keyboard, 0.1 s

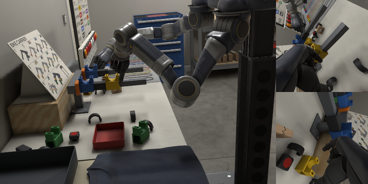R -259 434 1603, -58 81 10, -16 0 -99, 56, tips 15 -2 125, 15 95 126, 6 44 74, -10 40 66, -22 39 59. L -102 356 1166, -26 97 -1, 5 1 -100, 39, tips 15 -10 124, 15 -83 125, 6 -44 74, -10 -40 66, -21 -39 59. Base. Camera 560, -3 34 94, 100 8 0

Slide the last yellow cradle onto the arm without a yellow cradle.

R> a14 f10 s4 e1 j1 L> x1
